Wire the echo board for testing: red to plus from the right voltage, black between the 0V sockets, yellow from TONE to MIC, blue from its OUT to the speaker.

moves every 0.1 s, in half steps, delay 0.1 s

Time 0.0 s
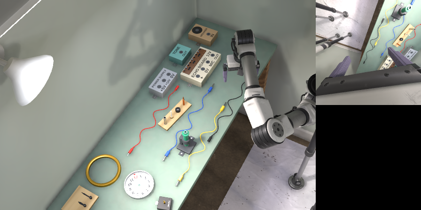C554 R553832519500600501400500496110e565802434

hold
B501502497
B503509488
B507518475
B511527462
B514533453
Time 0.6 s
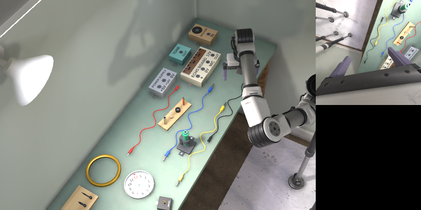C554 R552832521500600501400500502110e560802435

B515537447
B516539445
B516538446
B514534451
B512528459
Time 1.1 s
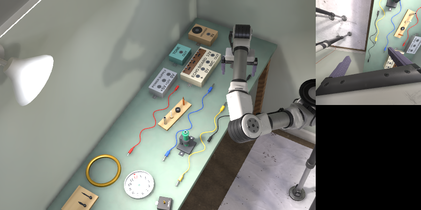C554 R551832527500600502402500520110e543802442

B508521470
B505512483
hold
hold
hold
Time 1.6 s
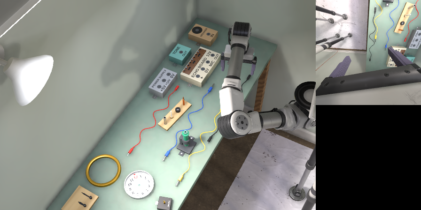C554 R551832530500600501403500526110e538802444

hold
hold
hold
hold
R488496504507500503500
R474490509515500504497
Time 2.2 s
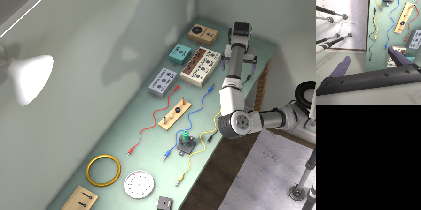C554 R551832530499600503403499525110e538802444

R452480515527500507500
R432472522538500512494
R410462525548500520500
R395452528556498524497
R384446526560498529500
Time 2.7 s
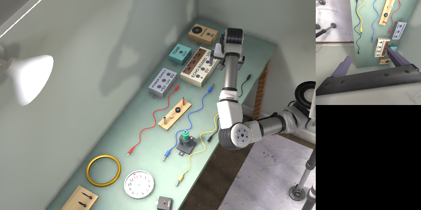C554 R533824535487592536405479521101e538813435

R380442524559500531497
R379440523557500535500
R379436520556500537497
R380434514555498539500
R381434509555496542497
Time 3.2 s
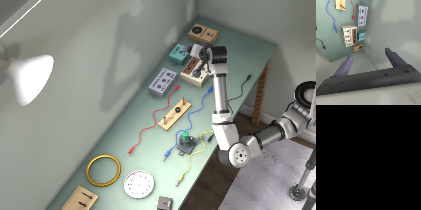C554 R502809540465558574416446502095e538833430

R381434506551494544500
R383434505550492546497
R385434501551488547500
R386434495552486549497
R389436489550484550500
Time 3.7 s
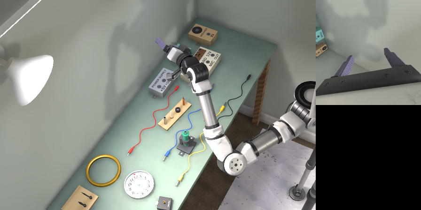C554 R473793539445505584444424467086e536853435

R391440485550480550497
R394444479550476550500
R400450473552474552500
R404460465553470550500
R411472458558468547494
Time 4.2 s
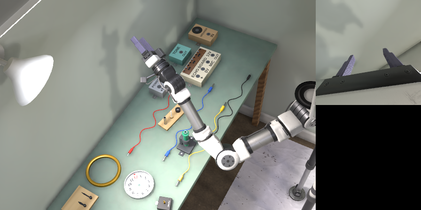C554 R447779532441447561487431428083e533869452

R419490452561466540500
R426506445566464534500
R435528440569462522500
R447548439573460512495e506506643
R461570439572460498500e513500628
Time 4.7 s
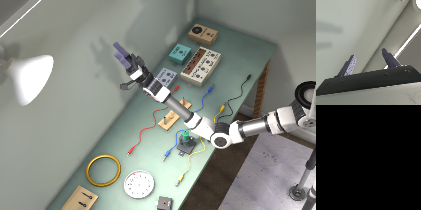C554 R429783518448415504527479406072e532877486

R471586439571460489497e518494615
R481604445568464478500
R488614452565466471497
R493622459560470464500
R497628465558472461497
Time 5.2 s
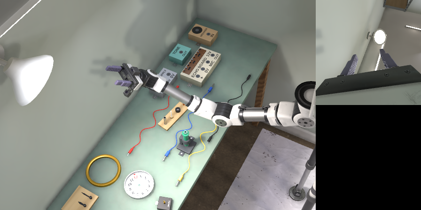C554 R425809505443439445556520420066e538876509

R501634470553476457500
R504636475551480454497
R507638478548484451500
R512638482547486452497e517490542
R514640485546490450500
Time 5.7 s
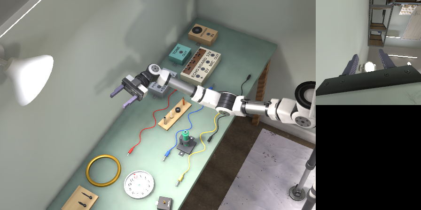C554 R426843498441492419578523441057e543875520

R515640487543494450497
R519640489543498450500
R523638491542498453497
R524628495537500456500
R521614495534504461497e504500509
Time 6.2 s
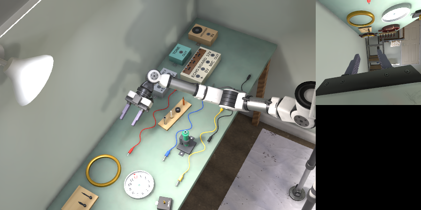C554 R431877496451543424586508449051e546875524

R519596496530504469500
R516576498524504475497
R513556498516502484500
R509538499509502489500
R504518499505502494500
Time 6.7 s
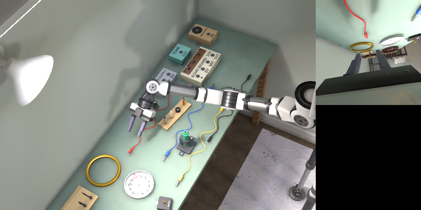C554 R435895495460564435585500447045e547877525

hold
hold
R500500500
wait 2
R494508492500500500482
R488520484
R480536472500498500500
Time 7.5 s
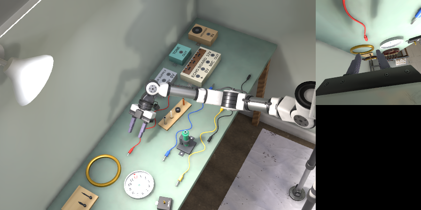C554 R435897494460566436585500447045e546877524

R474548467
R473556463
R477558467500500500500
R484554477
R489546488
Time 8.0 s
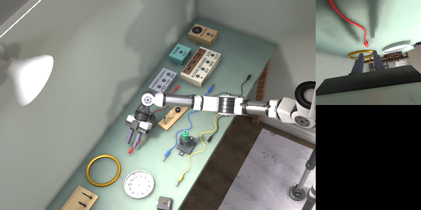C554 R429909486461566435585500448027e541877516

R495534496
R499522498
hold
hold
R500502500
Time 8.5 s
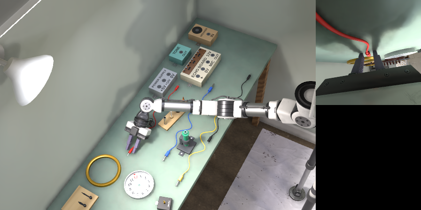C554 R428915485461566436585500448027e541878514

hold
hold
R500506500
R500510500
hold
hold
R500508500502500499473
R500506500
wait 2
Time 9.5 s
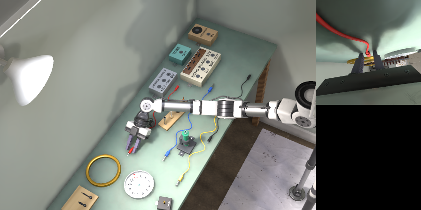C554 R428915485461565435586499448023e541878514

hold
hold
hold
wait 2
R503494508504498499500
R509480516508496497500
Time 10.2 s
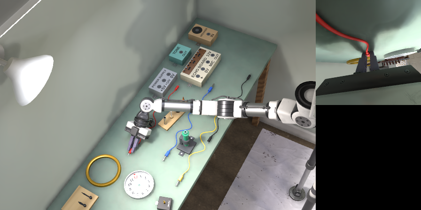C554 R429915485461566436586500448010e541878515

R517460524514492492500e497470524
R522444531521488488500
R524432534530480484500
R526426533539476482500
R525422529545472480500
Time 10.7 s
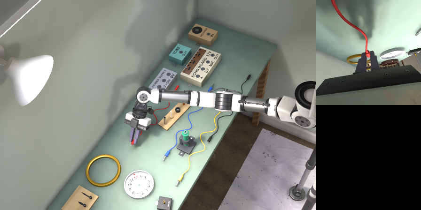C554 R434902493477582447592500460008e537864518

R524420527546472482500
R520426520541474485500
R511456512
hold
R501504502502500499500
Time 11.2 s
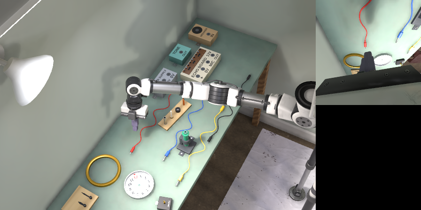C554 R437888497492594468597500475000e531848514

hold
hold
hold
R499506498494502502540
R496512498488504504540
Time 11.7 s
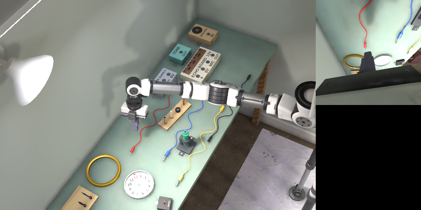C554 R437888497492594468597500475000e531849514

R495524496477510509540
R491532494466514514540
R491540494457518516500
R488540494454518515500
R491536494459516515500
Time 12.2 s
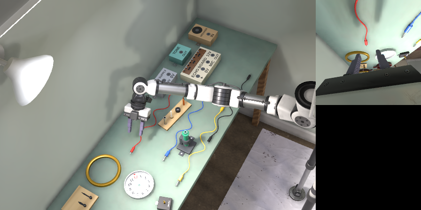C554 R435896496477580444593501463045e538864520

R492528496466514514500
R493518497475510510500
R496512498485506506500
hold
hold
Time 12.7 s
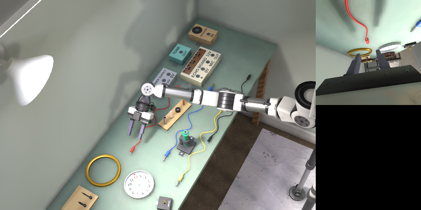C554 R434901495467566432590500456045e542873521

R500500500500500500500
R500500500
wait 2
R497506495500500500482
R494514487
R487528475
R484540467500502500500
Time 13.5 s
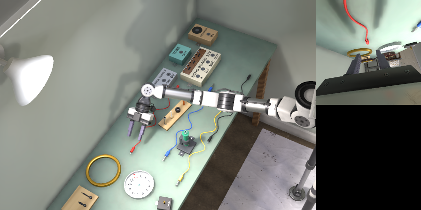C554 R433903493467566432590500456039e541873519

R484546464
R487546472
R492540481
R494536492
R498526497
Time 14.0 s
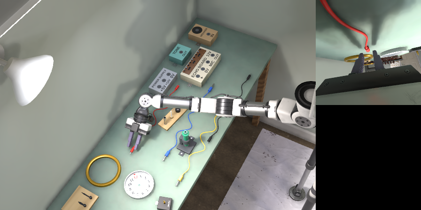C554 R430913487466566433590500455027e539875514

R499516498
hold
hold
R500506500500500500473
hold
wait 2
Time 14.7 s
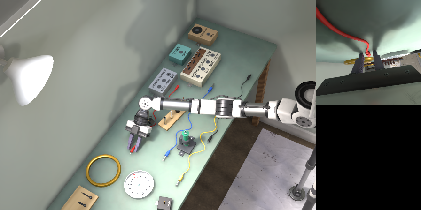C554 R430915486466565432590500455027e539875513

hold
hold
hold
hold
R503498510504500499500
R511486522508500497500
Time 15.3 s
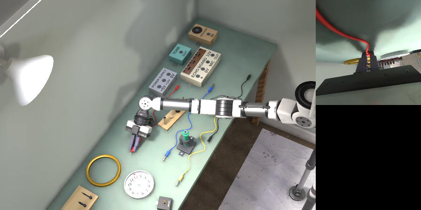C554 R430915487467566433590500456010e539875514

R520464535514496492500e506480533
R527446542522490489500
R532434548532484487500
R533430550542480483500
R531424544546476482500
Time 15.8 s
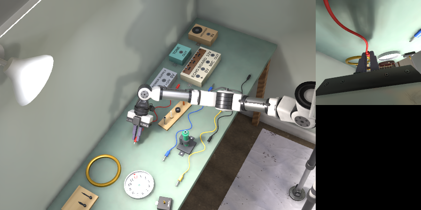C554 R437903497479582446593501464010e539866521

R528422539547474484500
R526420533547472486500
R522414531546470489500
R519408523546470492500
R516402516544470496500
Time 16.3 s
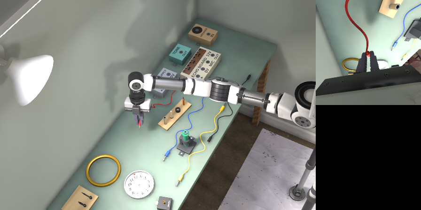C554 R443882506497598480599500488010e532845517

R515398507540468498500
R511392502539466499500e492422481
R509392499536464502500
R508392497532462504500
R505398494529460506500e508440497
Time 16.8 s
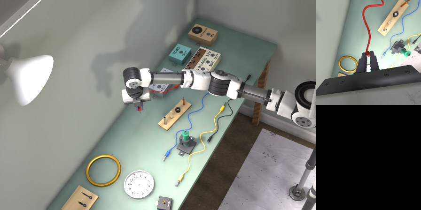C554 R446856507497599512598500518010e531828514

R503400493530456508500e516426506
R504404495529454509500e523426515
R504408499525452511500e527440525
R506416505523452515500
R508426514523450515500
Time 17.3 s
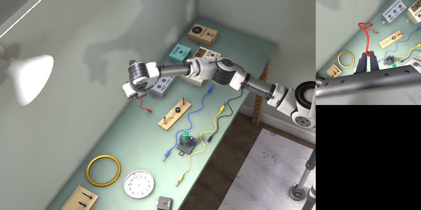C554 R446832506479593531583500556010e536813518

R512442531522454517500
R516462550520460518500
R521500578516472518500e567516597
R526538599513482515500
R529568610509492513500
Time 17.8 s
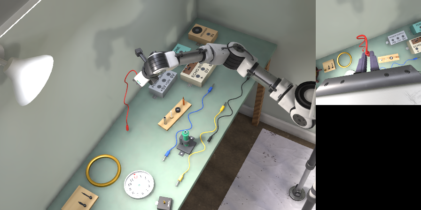C554 R451827521456582535562500578010e550814539

R529578610507496510500
R528584608505498507500e570560571
R528584605504496502500e570562561
R528586605e562570549
R527586606500496500500e562572542
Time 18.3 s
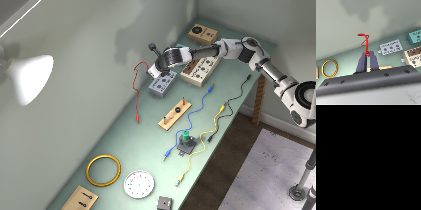C554 R458847547450578537559500580010e567830556

R525588605e560562536
R527588603500498500500e557558528
R525592597499496498500e552556522
R524600589499496498500e549554517
R519604575501494502500
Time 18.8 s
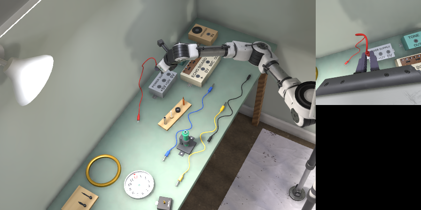C554 R464870572450579535557500582010e581845563

R516602560502494503500
R513588545503494505500
R509572533503496505500e527540500
R506550523503498505500
R505534514502498503500
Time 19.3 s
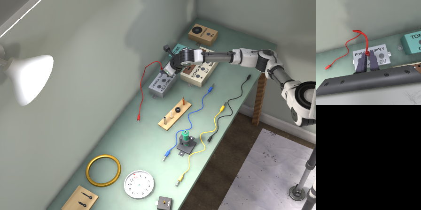C554 R467891583445576534553500585010e589858563

R503518508
hold
hold
hold
hold
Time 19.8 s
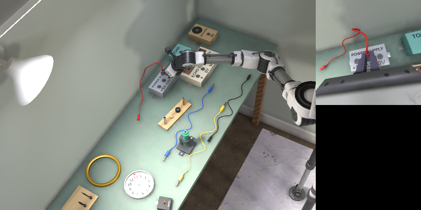C554 R468893584445576534553500585010e590859563

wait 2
R500506493
R502514486
R503522483
R502524489
R500522493
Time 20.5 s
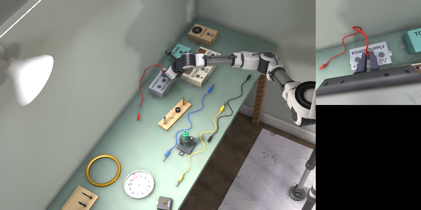C554 R468896582445576534553500585010e591862563

R500518497
R502516499
R500514500
R500516500
R500514500
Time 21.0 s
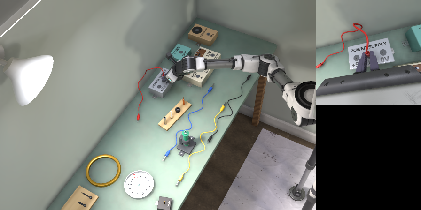C554 R468900581445576534553500585010e591864562

hold
R502508499
hold
hold
hold
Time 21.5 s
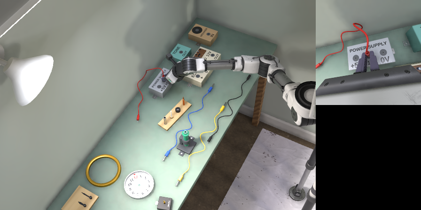C554 R468901581444575535553500585010e591865562

R502514499498500497500
R503522498497500495500e497498500
R503530498495500493500
R505530497
R502530499497500492500
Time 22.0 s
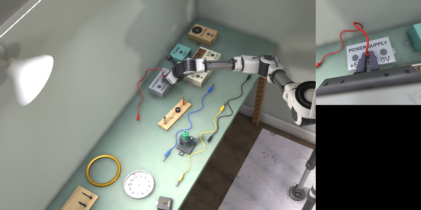C554 R468903581444575534553500585010e591865562

R500528500
R500516500
R502506499498500497500
R502500499500500500500
R502496499501500502500
